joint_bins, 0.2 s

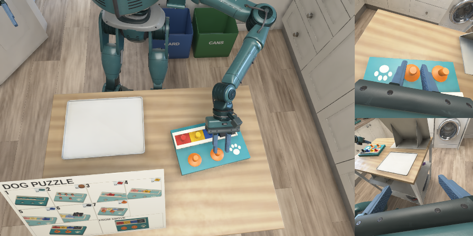R joints -32 42 74 131 -69 88 -30, 289 -392 243, 68 53 -51, 62 -79 0, 110. L joints 80 70 -94 96 -134 44 57, 589 427 90, 72 13 -69, 18 -98 0, 32. Torso joints 370. Base. Camera 833 237 876, -41 3 -91, -8 99 7

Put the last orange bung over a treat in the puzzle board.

128 128 128 128 128 128 128 255 136 145 136 147 133 145 128 74 128 128 128 128
